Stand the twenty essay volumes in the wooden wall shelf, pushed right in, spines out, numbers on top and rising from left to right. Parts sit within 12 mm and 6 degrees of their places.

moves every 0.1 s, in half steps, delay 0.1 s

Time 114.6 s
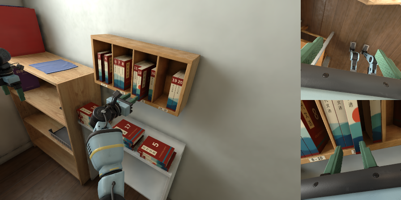C531 R487591403550500586586500450036e484617286 L328618414500600500593500463110e257581390

R524500542
R523500540
R518500531
R511500520
R505500509
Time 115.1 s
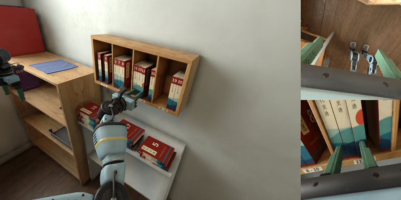C531 R492591413550500586586500450036e481616294 L328618414500600500593500463110e257581390

hold
hold
R493500489
R486500472498500498500
R484506443492500487500
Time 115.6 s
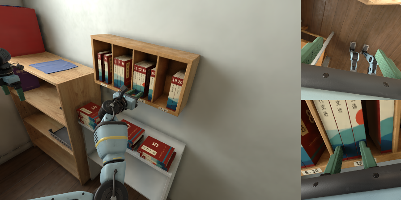C531 R492591413550500587587500450036e481616294 L328618414500600500593500463110e257581390

R483516417484500471500
R487548405474500454500e527474395
R491580404466500443500
R496604411464500438500
R499616419462500436500
